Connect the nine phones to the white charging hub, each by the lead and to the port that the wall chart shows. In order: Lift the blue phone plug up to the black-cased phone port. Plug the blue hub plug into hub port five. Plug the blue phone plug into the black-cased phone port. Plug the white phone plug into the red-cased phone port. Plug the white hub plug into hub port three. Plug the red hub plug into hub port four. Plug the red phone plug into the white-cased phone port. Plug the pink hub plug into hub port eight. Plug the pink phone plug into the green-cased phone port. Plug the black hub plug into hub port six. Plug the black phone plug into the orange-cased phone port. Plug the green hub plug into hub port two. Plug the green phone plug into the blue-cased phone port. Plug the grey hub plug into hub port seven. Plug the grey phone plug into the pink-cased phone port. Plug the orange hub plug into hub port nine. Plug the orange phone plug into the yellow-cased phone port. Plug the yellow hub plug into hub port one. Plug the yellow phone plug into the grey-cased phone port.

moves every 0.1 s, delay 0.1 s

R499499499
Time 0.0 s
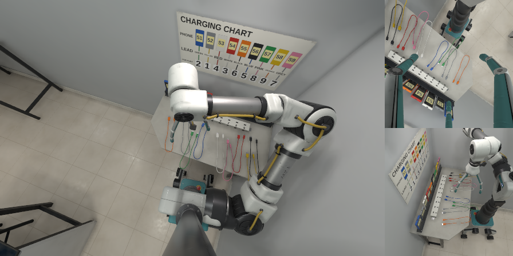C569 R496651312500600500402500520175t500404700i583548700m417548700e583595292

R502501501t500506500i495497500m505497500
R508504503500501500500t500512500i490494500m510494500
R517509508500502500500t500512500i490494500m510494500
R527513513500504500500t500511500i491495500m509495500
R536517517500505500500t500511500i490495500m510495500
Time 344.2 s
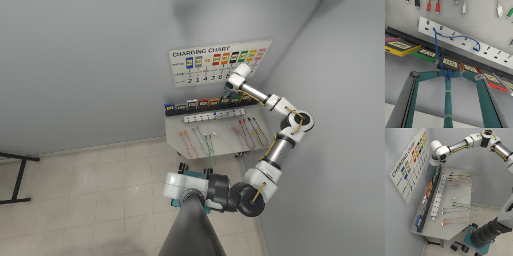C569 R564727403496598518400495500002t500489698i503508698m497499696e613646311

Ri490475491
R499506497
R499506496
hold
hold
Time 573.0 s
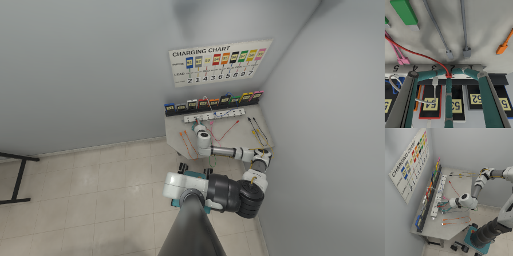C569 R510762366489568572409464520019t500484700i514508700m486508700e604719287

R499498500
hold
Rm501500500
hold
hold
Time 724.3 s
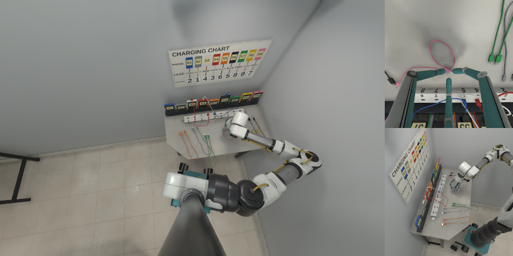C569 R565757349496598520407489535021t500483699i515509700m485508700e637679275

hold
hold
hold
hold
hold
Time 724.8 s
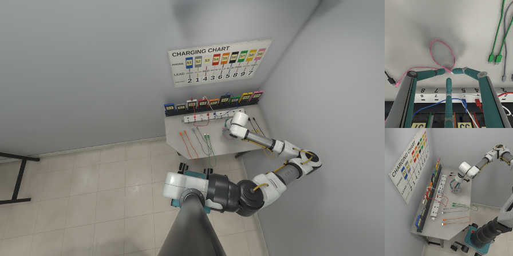C569 R565757349496598520407489535021t500483699i515509700m485508700e637679275

hold
hold
hold
hold
R500499500500494500500t500501500i499499500
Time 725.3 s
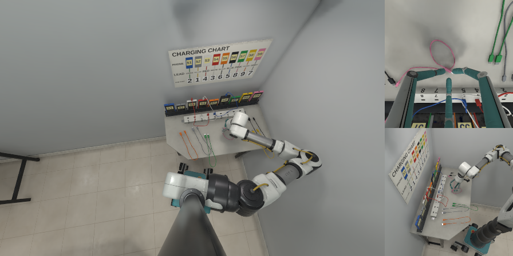C569 R565757349496598520407489535021t500483699i515509700m485508700e637679275

R501499501500486500500
R502499502500477500500
R503499503501470501500
R503499504501465501500
R504499504502464502500
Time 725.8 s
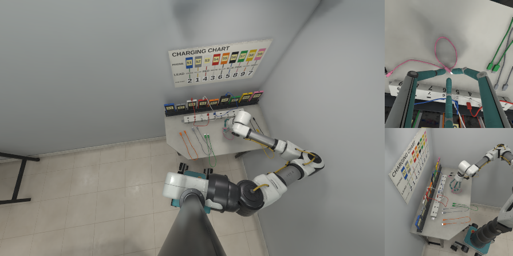C569 R566757350489598518401488503020t500484699i514508700m485508700e638677273

R504500504503464502500e506488492
R504500504504465502500
R504499503504470502500
R502499502503476502500
R500499501502486501500
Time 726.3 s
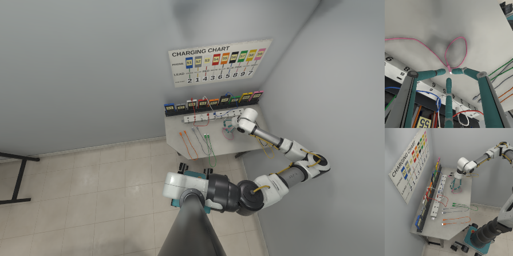C569 R567757351479597515410487459020t500484699i514508700m485508700e640673271

hold
hold
hold
R500503499503497507500i499499500m501500500
R501508498507495514500t500504499i493496498m506497498
R503512497510493521500t500501500i499500500m502499500
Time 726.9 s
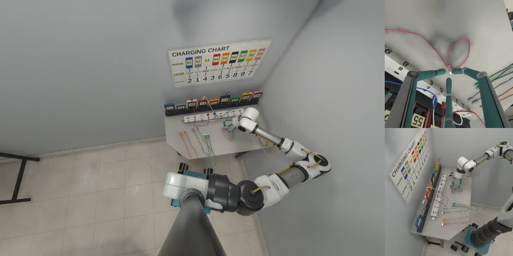C569 R567757352475596515415486450020t500484699i514508700m486508700e640673270

R502514497512493524500i501501500
R502515498513493524500m498501501
R501516499512495522500
R501513500509497514500
R500511500
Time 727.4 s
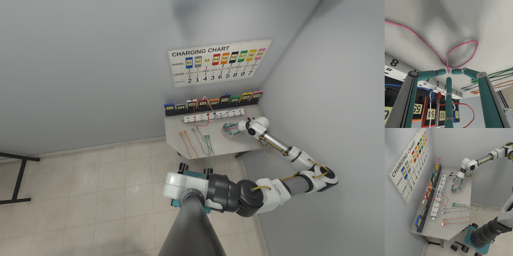C569 R566763352444579525428469438017t500485699i513507699m488508699e643674256

R499508500
R498506499
R498503499500500500500
Rt500502500i498499500m502498500
Rt500504500i496498500m504497500
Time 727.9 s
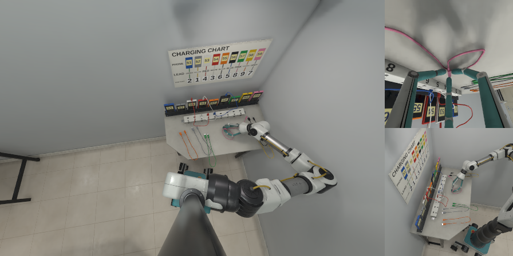C569 R566767352439574527431467436017t500485699i513507699m487508700e643676255

Rt500505500i496498500m501500500
Rt500504500i496497500m500501499
Rt500499500i496497500
Rt500503499i496497498m506497498
Rt500508497i492495496m511493497
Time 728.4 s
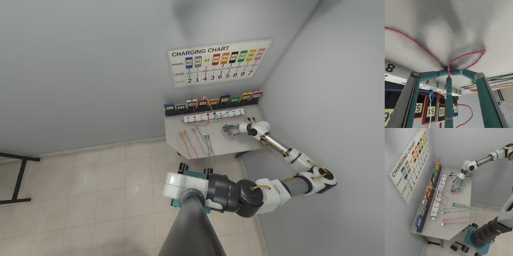C569 R566767352439574527431467436011t500489700i508505700m488507699e643676255

Rt500511496i490494495m513492496
Ri491493495m510493496
Rt500506498i495494498m506495498
hold
R499495499
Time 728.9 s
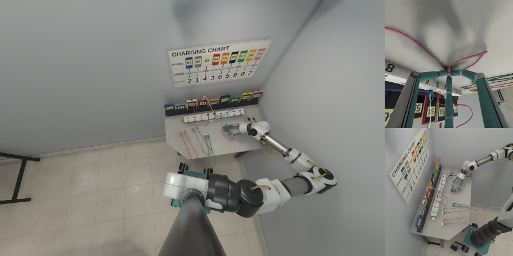C569 R566767352439574527431467436006t500490699i507505699m491506699e643676255

R499490499
R498481499
R498476499
R498480499
R498488499i495493497m505495497
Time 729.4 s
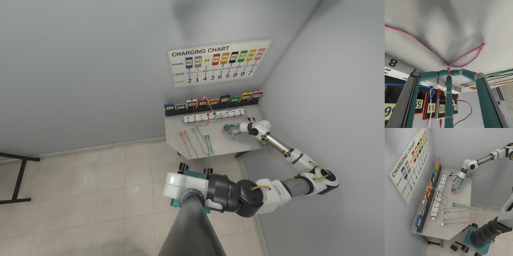C569 R566762352439574527431467436007t500490699i507505699m492506699e644674254

R499496499
hold
hold
R501497501497503497500
R503495503493507493500
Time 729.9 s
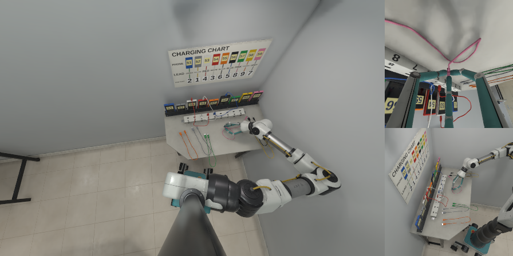C569 R566759352439574527431467436007t500490699i508504699m492505699e644673253

R506492507487513486500
R509489511482520479500e495494529
R513488514479526474500
R517488517480530473500
R522491519484534478500t500509497i494492496m506494497
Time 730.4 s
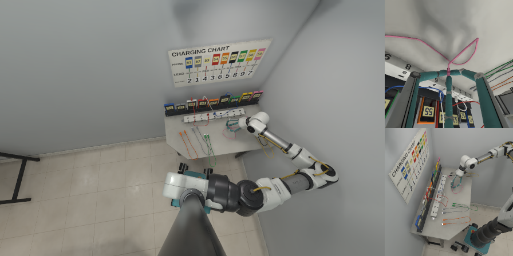C569 R571758355462590521413473458007t500490699i508504699m491505699e642672262

R528495520488536483500i493491496m507493497
R536500523493539490500i494492497m506494497
R540504525495538494500t500507498i496494498m504495498
R538508528493533496500
R532510529489525496500
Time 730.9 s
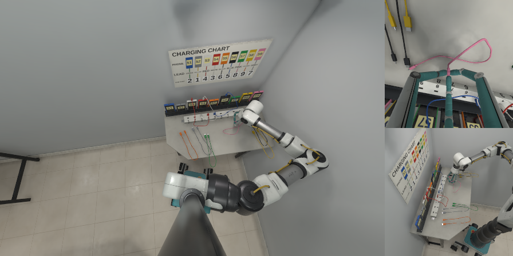C569 R586757364493599515401491513006t500490699i508504699m491505699e638672275

R521509525488514496500
R511506518489506497500e482499532
R504502508t501508497i495493497
R501499502497500499500
R499499499
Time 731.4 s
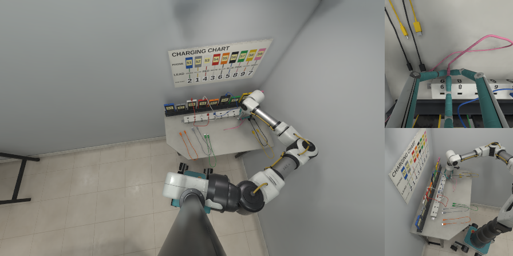C569 R596761372500600501407499536007t500489699i508504699m491504699e631673288

R499499499
hold
hold
hold
hold
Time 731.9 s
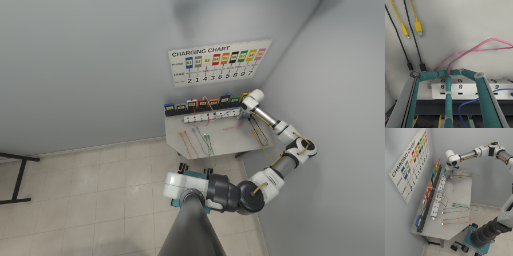C569 R596761373500600500407500536006t500490699i508504699m491504699e631673288

hold
hold
hold
R498498503t501505498i496495498m503496498
R497498506t501505499m502496499
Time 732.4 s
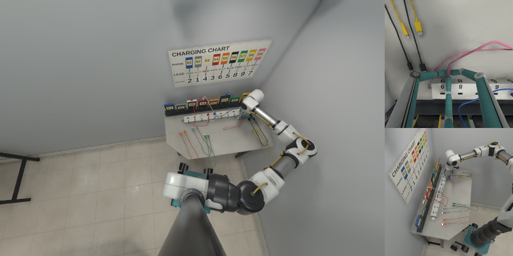C569 R596761373500600500407500536006t500490699i508504699m491504699e631673288

R496498510t500504499i497496499m502497499
R496498511m502498499
R497496510502501500500t500505498i498496499
R499495507504501500500
R500494503507500501500i498497499
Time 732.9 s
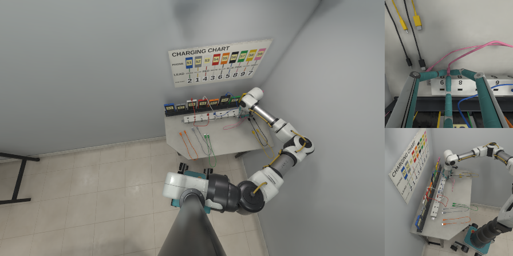C569 R596761377500600501407500536007t500489699i508504699m491504699e629673291

R500494501509500501500i496497498m503500499
R500495500511500502500
R498496500512500502500
R499496499514500502500
R499496499516500502500
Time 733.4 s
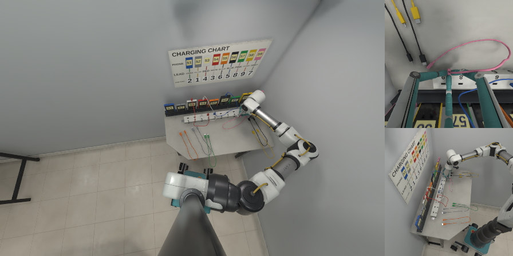C569 R596759379498599513407493536005t500490698i508505699m494503697e633673285

R499497498518500503500
R499497498519500503500
R499498497520500503500
R499499496520500503500
R498499495515499503500
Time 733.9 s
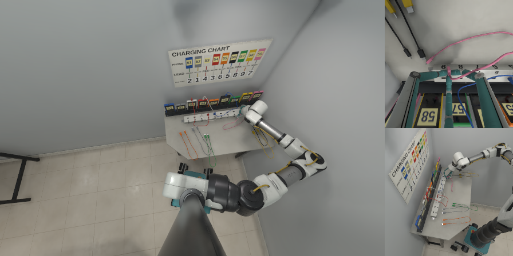C569 R596758380494591541407480532005t500490698i508505699m494503697e640676268

hold
hold
hold
hold
hold
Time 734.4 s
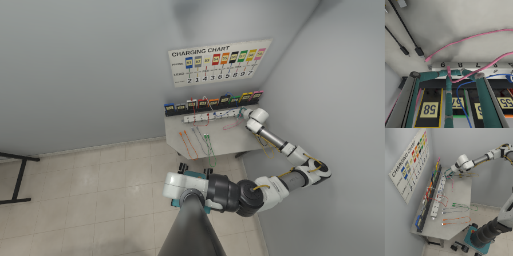C569 R595757380492586550408475529005t500490698i508505699m494503697e641677264

hold
R499498498t500504499i494496497m502499499
R499496497t500508497i489493495m507496497
R499492495t500510497i487492495m509495497
R499488496499500499500t500510497i487491495m508495497
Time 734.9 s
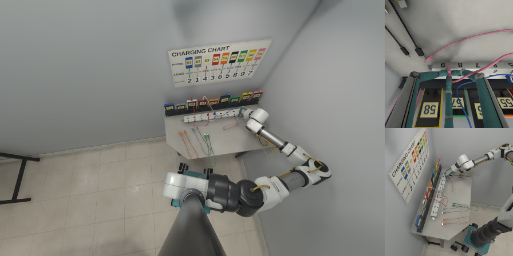C569 R595757380492587549408475529003t500491698i507506699m496502697e641677263

R499486500494498498500
R498486504489494496500
R496490506487483493500t500510497i488490494m508496497e493486530
R494494504488471491500
R493497502490463490500
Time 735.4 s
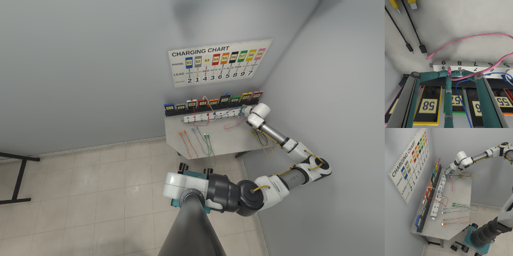C569 R595753380492592538404483521001t500492698i506506699m497502697e639672271

R493497501492459491500t500511496i487489494m509495496
R494498502493458493500t500513495i484488492m511494495
R494498503493457495500t500514495i482487491m513493494
R494499502494457496500t500515495m514492494
R493498502495457497500i482486491
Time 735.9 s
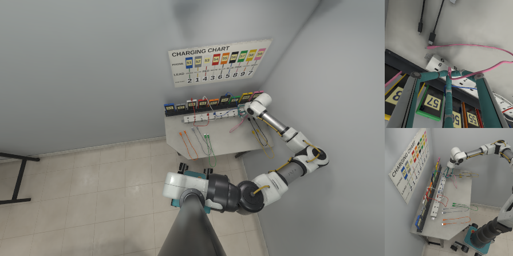C569 R593753380485596522405493468000t500492698i506507699m497501697e637669279

R493499502496458498500
R494499502497459500500e486498525
R494499503497460501500e485496525
R494499503497462502500
R492499507498472502500t500514495i484487492m512493494
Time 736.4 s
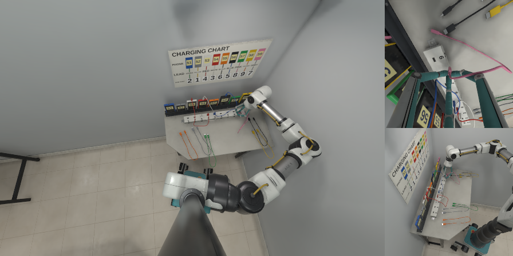C569 R590753380479598504442491419000t500492698i505507699m498501697e631668289

R491499511499483502500t500512495i486488493m510494495
R490499514t500510496i488489494m508495496
R490499515
R490498514
R492498512
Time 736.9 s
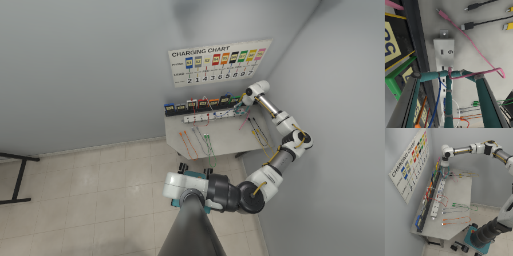C569 R586753384476597496465487407000t500492698i505507699m497501697e625669298

R494498507
R497499503
hold
hold
hold
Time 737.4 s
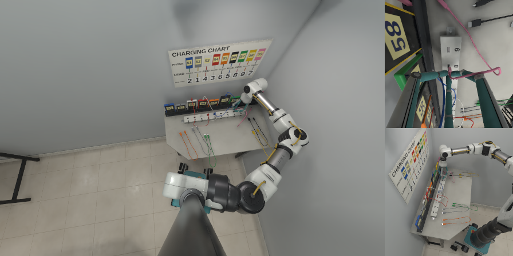C569 R585753387476597496465488407000t500492698i505507699m497501697e622669301

hold
hold
hold
hold
hold
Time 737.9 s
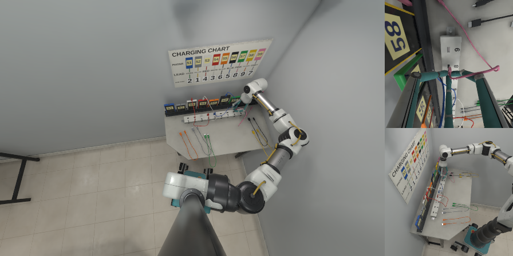C569 R585753387476597496465488407000t500492698i505507699m497501697e622669301

hold
R498499499501496498500
R498500500501493497500
R497501500502491496500
R497501500502490495500
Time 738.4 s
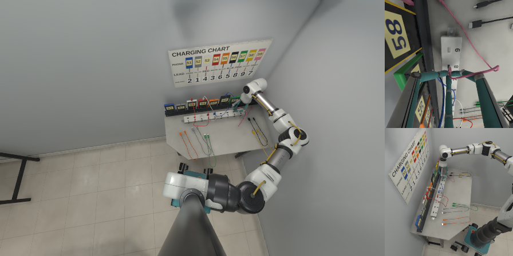C569 R585754387478597496468489406000t500492698i505507699m497501697e622669301

R496502500502490495500
R497501500501491495500
R497502500501494497500
hold
R498502499
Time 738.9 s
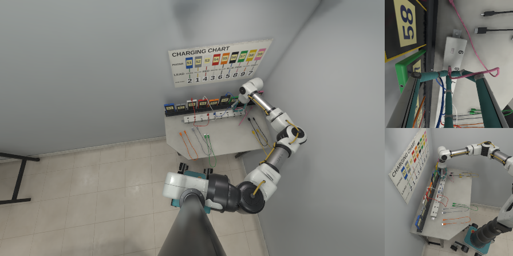C569 R584755388484599495480492402000t500492698i505507699m497501697e620669303

R498501499
R498501499
hold
hold
hold
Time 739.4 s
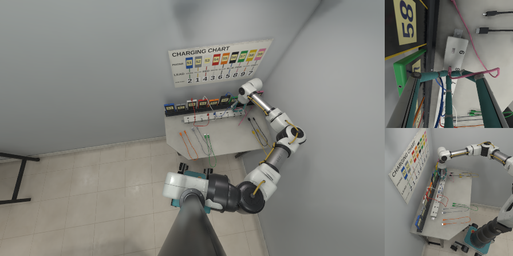C569 R584756388485599496481493402000t500492698i505507699m497501697e620670303

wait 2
R497496498502502494500t500510497i489490495m508496497
R496495498503503490500t500509497m507496497
R495496497503503490500i490490495
R496498498m506497497
R497500499i490491496m506497498
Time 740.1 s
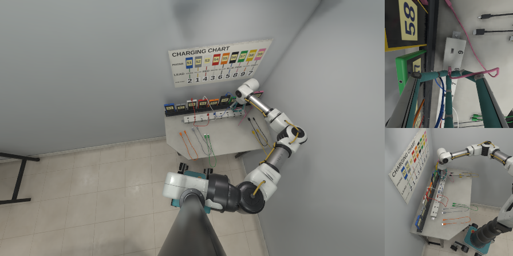C569 R584755387494600499478497403001t500492699i505507699m497501697e620669303

Rt500508498i491491496
R498500499
Rm506497498
Rt500509497
hold
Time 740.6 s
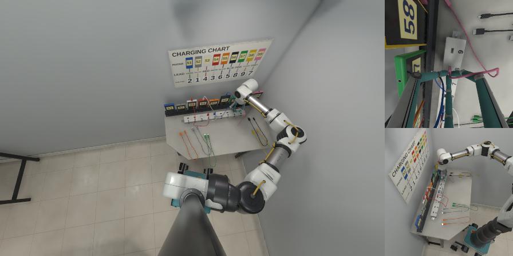C569 R584756387494600499478498403001t500492699i506507699m497502697e620669303

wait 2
R499500499
Ri489490495m507496497
R499501499
R498500499
R498501499
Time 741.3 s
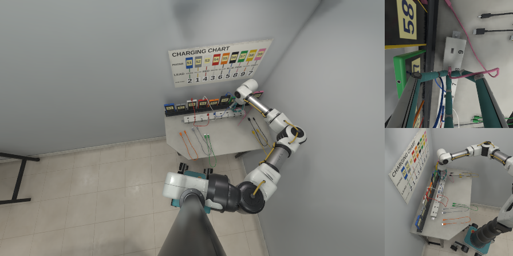C569 R584756387494600499478498403001t500492699i505507699m497501697e620669303

hold
R498500499500499500500
R499500499500498500500
R499501499500500500500
R499501499500503499500e500497500
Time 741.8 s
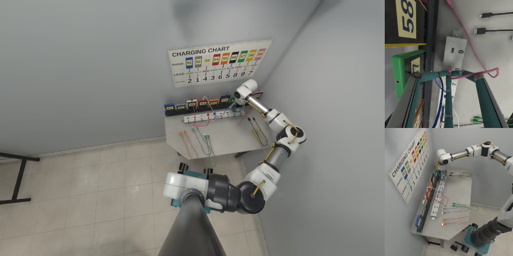C569 R583757387494600499479498402001t500492699i505507699m497501697e620669303

Re500497500
R499500499500500500500t500511496i488489494m509495496
R499501499t500513495i486488493m511494495
R499500499500499500500t500514495i485487493m512494495
R499500499
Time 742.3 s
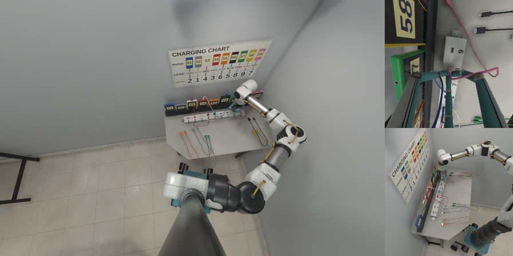C569 R583757387494600499477498403000t500492699i505507699m497501697e620669303

hold
Ri485487492
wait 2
R500500499500498500500t500514495i484486492m513493494
R500501499500497500500m514493494
R500501500500500500500
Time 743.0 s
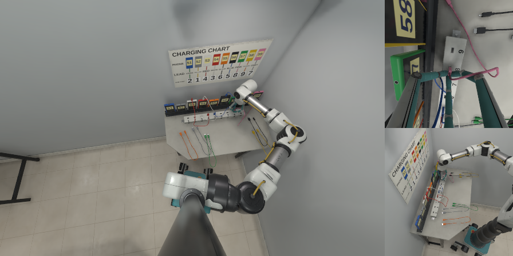C569 R583757387495600499478498403000t500492699i504507699m497501697e620669303

R500501500500504500500
R500502500500502500500
R500502499500498500500
R500502499500499500500
R500503499500503500500
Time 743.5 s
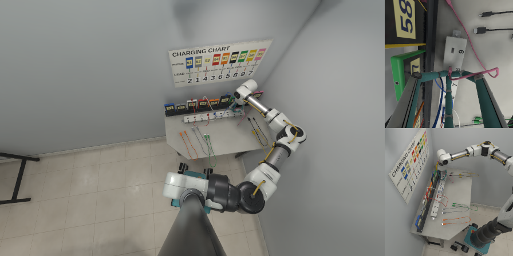C569 R584757388494600499479498402000t500493699i504507699m497501697e620669304

R500503499500503500500
R500503499500500500500
hold
hold
hold
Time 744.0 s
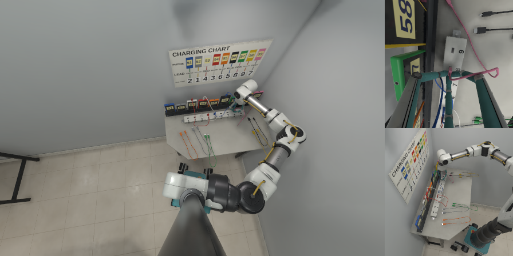C569 R584757388494600499477498403000t500493699i504508699m497501697e620669304

R500503498500497499500
R501503498500494499500
R501503498500491500500
R501503498500491500500
R501503498500496500500
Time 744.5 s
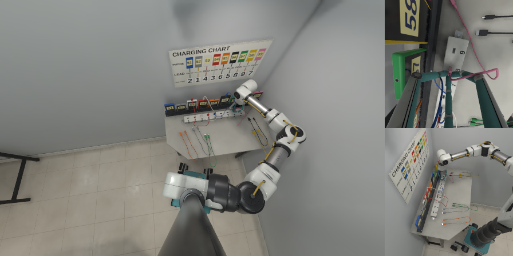C569 R584757388495600499484498401000t500493699i503508699m497501697e620669304

R501503499500500500500
R501503499499499500500
R501504498499496500500
R501504498499497499500
R501504498500501499500
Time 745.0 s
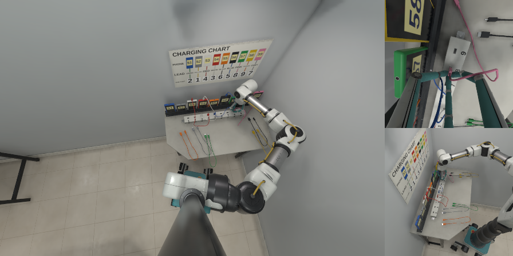C569 R584757388494600499489498401000t500493699i503508699m497501697e620669304

hold
hold
hold
R501504499499503500500t500517493i482483490m517491492
R501504499499504500500t500519492i479482488m520490490
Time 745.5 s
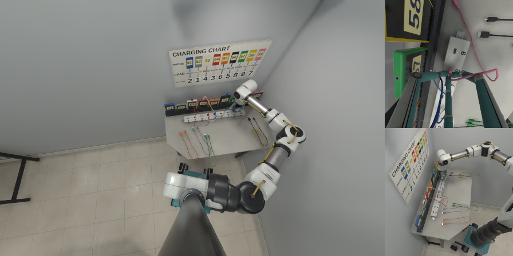C569 R584757388495600499487498401000t500493699i503508699m496501697e620669304

R502504499500506500500m521490490
R502504499500505500500i479481488
R502504498500502500500
R499500499500497500500t500517493
R498499499500498500500t500498502i507496503m498506504
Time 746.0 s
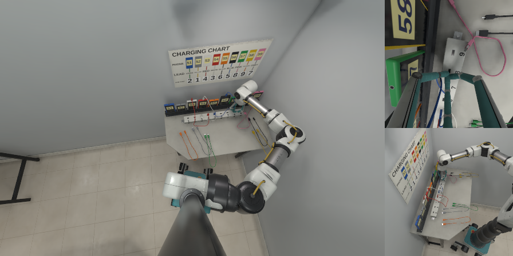C569 R584759387494600499482498402000t500495698i496506697m496497696e620670303

R498499499500500500500t500501502i505494503m501505504
Rt500504501i503493502
Rt500507499i496494499m506500500
Rt500508499i495496499m507498499
Rt500506498i495496498m507498498
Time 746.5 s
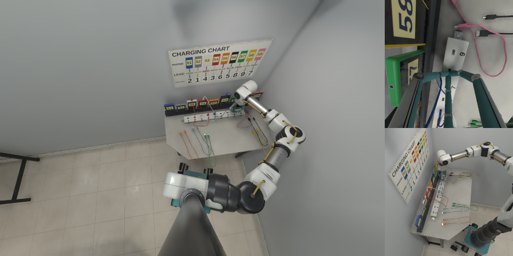C569 R584759387494600499483498402000t500494701i504504701m494502701e620670303

Rt500514494i484489492m517492492
Rt500521490i474483486m527486486
Rt500524489i470481483m530484484
Rm530484484
Ri472481484
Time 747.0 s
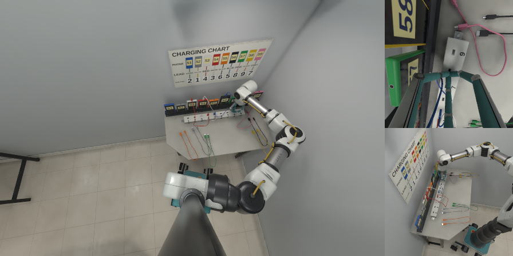C569 R584759387494600499483498402000t500497700i502504701m494502701e620670303

hold
hold
hold
hold
hold
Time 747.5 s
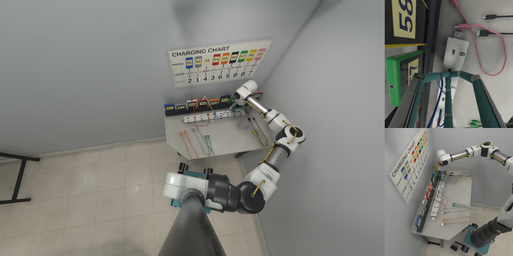C569 R584759387494600499483498402000t500497700i501504701m494501701e620670303

hold
hold
hold
hold
hold
